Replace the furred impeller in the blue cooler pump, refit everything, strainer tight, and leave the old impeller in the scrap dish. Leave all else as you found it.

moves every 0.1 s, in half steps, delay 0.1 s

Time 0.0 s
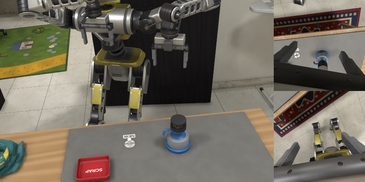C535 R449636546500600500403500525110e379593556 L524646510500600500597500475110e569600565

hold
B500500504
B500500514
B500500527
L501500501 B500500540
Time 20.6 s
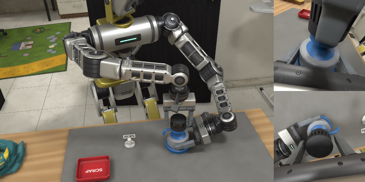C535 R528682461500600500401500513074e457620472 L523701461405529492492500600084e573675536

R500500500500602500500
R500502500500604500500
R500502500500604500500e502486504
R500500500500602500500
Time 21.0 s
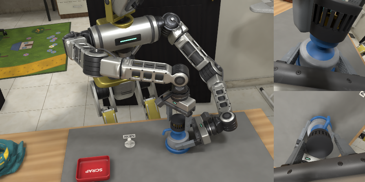C535 R528682461500600500437500577074e457619473 L523701461405529492492500600084e573675536

R500500500500602500500
R500500500500602500500
R500502500500602500500
R501500499500602500500
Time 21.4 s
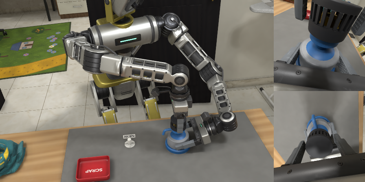C535 R528682461500600500506500600074e458616474 L523701461405529492492500600084e573675536

R500500497500602500500
R500500500500602500500
R500502500500602500500
R500502500500596500500e504482507
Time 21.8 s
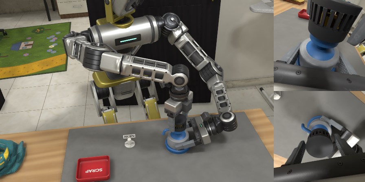C535 R528683461500600500572500569074e458614474 L523701461405529492492500600084e573675536

R500500500500562500500
hold
hold
hold
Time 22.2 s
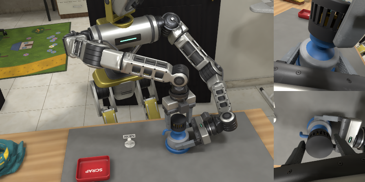C535 R528683461500600500592500538074e459612475 L523701461405529492492500600084e573675536

R500500500500500500460
R500500500500500500460
R501500499500500500460
R501500499500500500490
R500500500500476500490
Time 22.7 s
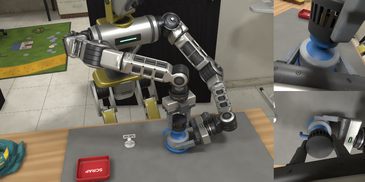C535 R528683461500600500592500538059e459612475 L523701461405529492492500600084e573675536

R500500500500434500490
R500498500500402500500
R500498500500390500500
R500496500500390500500
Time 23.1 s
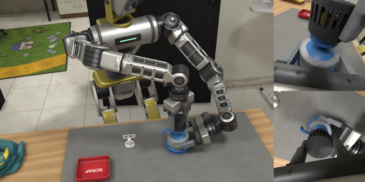C535 R528683461500600500569500572059e458614474 L523701461405529492492500600084e573675536

R500496500500390500500
R500496500500390500500
R500496500500390500500
R500496500500390500500
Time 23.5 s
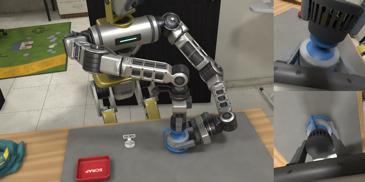C535 R528682461500600500496500600059e457617473 L523701461405529492492500600084e573675536

R500496500500388500500
R500496500500388500500
R500496500500390500500
R500496500500390500500
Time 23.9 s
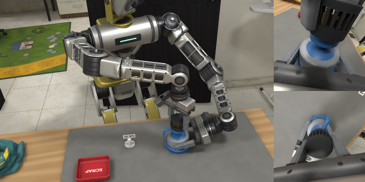C535 R528682461500600500425500566059e457619473 L523701461405529492492500600084e573675536

R500496500500390500500e500500500
R500496500500390500500
R500494500500390500500
R500494500500390500500
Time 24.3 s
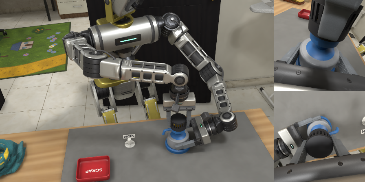C535 R528682461500600500400500492059e457620472 L523701461405529492492500600084e573675536

R500494500500390500500
R500494500500414500500
R500498500500456500500
R500502500
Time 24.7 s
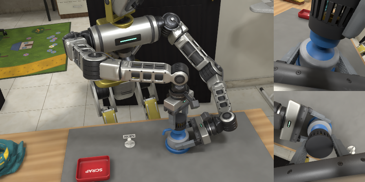C535 R528681461500600500432500426059e456622472 L523701461405529492492500600084e573675536

hold
hold
R500472500
R494448503500502500500
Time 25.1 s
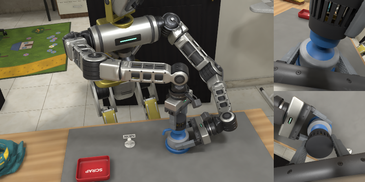C535 R528681461500600500436500423059e456622472 L523701461405529492492500600084e573675536

R469448515500514500500
R439472530501526501500
R422498539501532501500
R421520541501534501500e424486481
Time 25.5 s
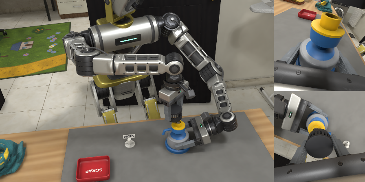C535 R521672464501600500429500429059e449616470 L523701461405529492492500600084e573675536

R425540539501534501500
R432554535501534501500
R444570527500534500500
R457580523500534500500
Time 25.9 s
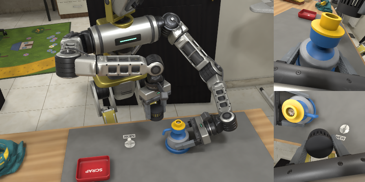C535 R505679472500600500414500449059e434615466 L523701461405529492492500600084e573675536

R471588517501532501500
R483588509500530500500
R493576502500520500500
R497558500
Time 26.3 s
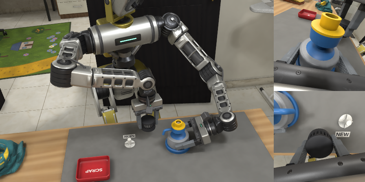C535 R499697476500600500404500471059e430623465 L523701461405529492492500600084e573675536

R500538500
R500524500
R501510499
hold
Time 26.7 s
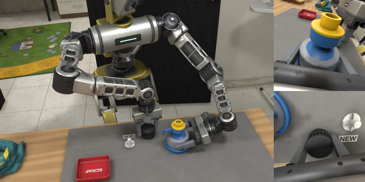C535 R498707476500600500403500474059e431628464 L523701461405529492492500600084e573675536

hold
R500502500500500500519
hold
R500500500
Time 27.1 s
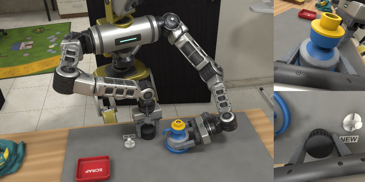C535 R498707476500600500403500474077e431629464 L523701461405529492492500600084e573675536

hold
R500488500
R500466500
R500450500
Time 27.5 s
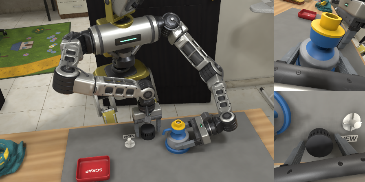C535 R498705476500600500403500474078e431628464 L523701461405529492492500600084e573675536

R501444499
R506434497e496460504
R514414491500498500500e502450507
R531404485
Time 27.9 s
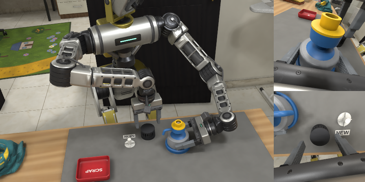C535 R499692476500600500404500474078e430622465 L523701461405529492492500600084e573675536

R551410474500498500500
R570430464500496500500
R585450456
R590474453500498500500
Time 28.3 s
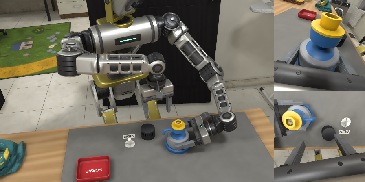C535 R511674469500600500404500471078e437614467 L523701461405529492492500600084e573675536

R593502453500498500500
R571528462
R535548480
R508548494
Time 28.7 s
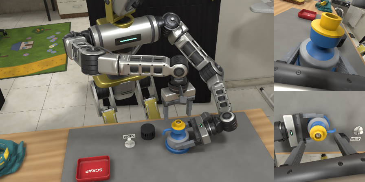C535 R527676461500600501404500470078e455617472 L523701461405529492492500600084e573675536

R501536499
R500518500
hold
R499502499
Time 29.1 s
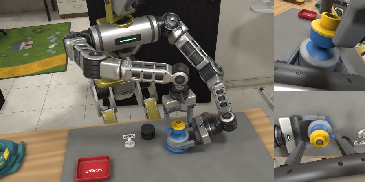C535 R528682461500600500404500470078e457621472 L523701461405529492492500600084e573675536

hold
hold
R501500499500498500460
R500500500500498500460
R500500500500500500460
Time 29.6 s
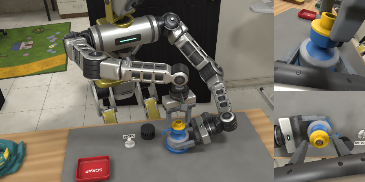C535 R528682461500600500405500470048e457621472 L523701461405529492492500600084e573675536

R500500500500500500462
hold
hold
R500484500
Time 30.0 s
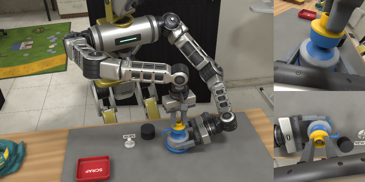C535 R528682461500600500405500470026e456621472 L523701461405529492492500600084e573675536

R500454500
R484444491500502500500
R455458475500506500500
R431484463500510500500
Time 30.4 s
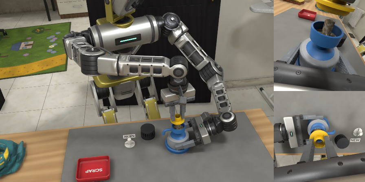C535 R525673460500600500404500471026e455617472 L523701461405529492492500600084e573675536

R422506457501510501500
R424530459501510501500e431506480
R428546463500510500500
R439560468500510500500
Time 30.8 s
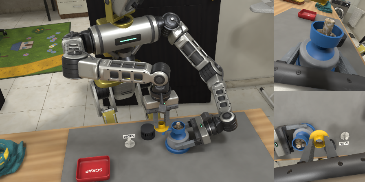C535 R509676451500600500402500478026e441616467 L523701461405529492492500600084e573675536

R451572473500508500500
R465582481500508500500
R478588488499510501500
R490582493499508501500
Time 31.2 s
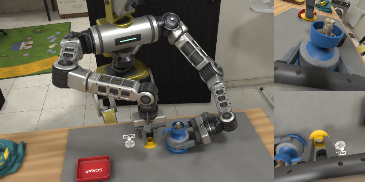C535 R500692446500600500401500484026e431623465 L523701461405529492492500600084e573675536

R497568497
R499548499
R500530500
R500516500
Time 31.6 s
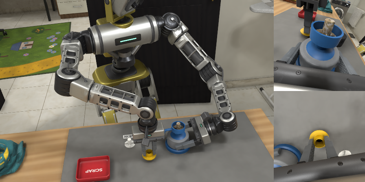C535 R499705446500600500401500487026e432630464 L523701461405529492492500600084e573675536

hold
hold
R500502500500500500519
hold
hold
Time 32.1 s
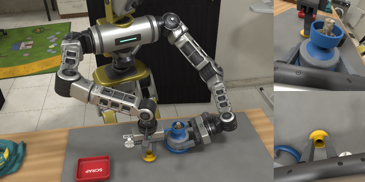C535 R499706446500600500401500487038e432631464 L523701461405529492492500600084e573675536

hold
R501494499
R501472499
R503446500
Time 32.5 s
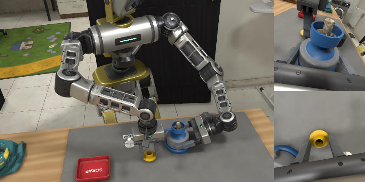C535 R499705446500600500401500487045e432631464 L523701461405529492492500600084e573675536

R504424504500496500500
R510414507503492500500e502452504
R523412511501492501500
R536418517500492500500
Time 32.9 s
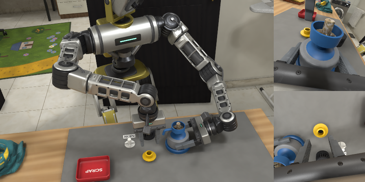C535 R500689447500600500401500483045e431624465 L523701461405529492492500600084e573675536

R550430525500490500500
R559442531500490500500
R572456537500490500500
R576472538500490500500
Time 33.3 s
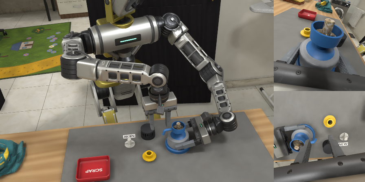C535 R512675452500600500403500477045e440617467 L523701461405529492492500600084e573675536

R578496540500490500500
R571516536500492500500
R545542523
R516556507
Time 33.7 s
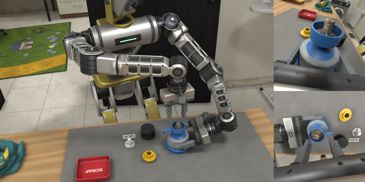C535 R527675460500600500405500470045e455617472 L523701461405529492492500600084e573675536

R501548499
R500526500
R500510500
R499504499
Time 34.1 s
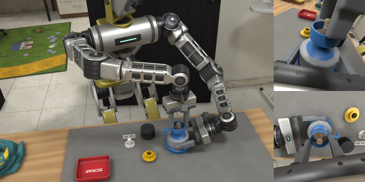C535 R528683461500600500405500470045e457621472 L523701461405529492492500600084e573675536

hold
hold
R500500500500500500460
R500500500500500500460
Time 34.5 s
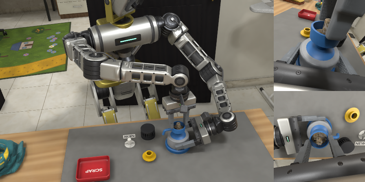C535 R528683461500600500405500470044e457622472 L523701461405529492492500600084e573675536

R500500500500500500469
hold
R501498499
R501492499
R501484499
R500474500
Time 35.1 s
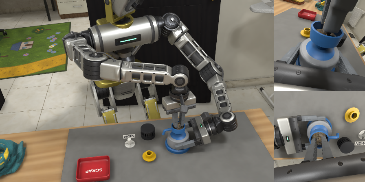C535 R528683461500600500405500470014e457622472 L523701461405529492492500600084e573675536

R500464500
R500452500
R494440497
R460454484501506501500
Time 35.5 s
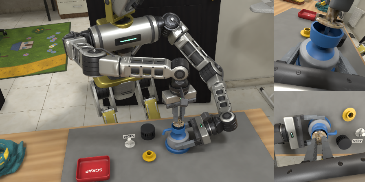C535 R528675461500600500405500470014e456618473 L523701461405529492492500600084e573675536

R424478473501512501500e426474477
R401494465500516500500e406482472
R398498465500518500500
R400502464501518501500
